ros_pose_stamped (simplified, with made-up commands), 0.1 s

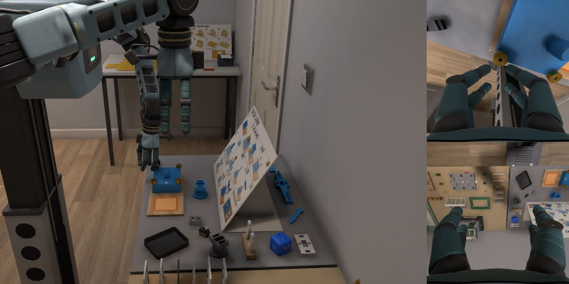R 342 -337 1292, 0 0 -100, 0 100 0, 112, tips 19 -66 131, 19 66 131, -19 66 131, -19 -66 131. L 211 229 868, -16 -6 -99, 35 -94 0, 23, tips 19 20 131, 19 -19 131, -19 -19 131, -19 20 131. Base. Camera 361 -1054 1572, 7 90 -43, 100 -7 2
right_pose: {position: {x: 0.3419, y: -0.3370, z: 1.2918}, orientation: {x: 0.001, y: -1.000, z: -0.001, w: 0.001}}
right_gripper: {position: 0.1117}
right_thumb: {thumb_x: 0.0186, thumb_y: -0.0659, thumb_z: 0.1311}
right_index: {index_x: 0.0186, index_y: 0.0657, index_z: 0.1312}
right_middle: {middle_x: -0.0186, middle_y: 0.0657, middle_z: 0.1312}
right_ring: {ring_x: -0.0186, ring_y: -0.0657, ring_z: 0.1312}
left_pose: {position: {x: 0.2113, y: 0.2290, z: 0.8681}, orientation: {x: 0.981, y: 0.175, z: -0.085, w: 0.015}}
left_gripper: {position: 0.0231}
left_thumb: {thumb_x: 0.0186, thumb_y: 0.0202, thumb_z: 0.1312}
left_index: {index_x: 0.0186, index_y: -0.0191, index_z: 0.1309}
left_middle: {middle_x: -0.0186, middle_y: -0.0195, middle_z: 0.1311}
left_ring: {ring_x: -0.0186, ring_y: 0.0197, ring_z: 0.1313}
base: {forward: 0.0000, left: 0.0000, turn_left: 0.000}

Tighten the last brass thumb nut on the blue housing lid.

right_pose: {position: {x: 0.3418, y: -0.3365, z: 1.2919}, orientation: {x: 0.001, y: -1.000, z: -0.001, w: 0.001}}
right_thumb: {thumb_x: 0.0186, thumb_y: -0.0658, thumb_z: 0.1312}
left_pose: {position: {x: 0.2346, y: 0.2127, z: 0.8680}, orientation: {x: 0.977, y: 0.196, z: -0.085, w: 0.016}}
left_gripper: {position: 0.0215}
left_thumb: {thumb_x: 0.0188, thumb_y: 0.0186, thumb_z: 0.1304}
left_index: {index_x: 0.0186, index_y: -0.0186, index_z: 0.1309}
left_middle: {middle_x: -0.0186, middle_y: -0.0192, middle_z: 0.1314}
left_ring: {ring_x: -0.0186, ring_y: 0.0191, ring_z: 0.1313}
base: {forward: -0.0001, left: 0.0001, turn_left: 0.000}
